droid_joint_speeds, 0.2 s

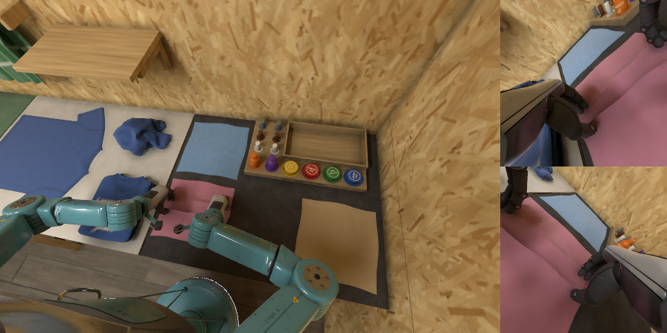R joints 61 44 -81 125 23 -84 81, 445 -145 16, -3 0 -100, 100 -1 -3, 30, tips 15 25 124, 21 69 125, 4 71 126. L joints 60 25 -80 116 19 -94 83, 444 53 16, -3 0 -100, -100 -1 3, 32, tips 15 -24 124, 21 -72 125, 4 -70 125. Torso joints 271. Base. Camera 248 -334 781, 46 14 -88, 19 -98 -6

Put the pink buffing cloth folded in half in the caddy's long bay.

[-0.01, 0.01, 0.00, 0.04, -0.02, -0.03, 0.02, 0.75, 0.001, 0.017, 0.000, 0.000, -0.017, 0.000, 0.000, 0.016, 0.002, -0.01, 0.00, -0.03, 0.05, -0.05, -0.01, 0.00, 0.73, 0.001, -0.013, 0.000, 0.000, -0.012, 0.002, 0.000, 0.013, 0.000, 0.000, 0.000, 0.000, 0.00]
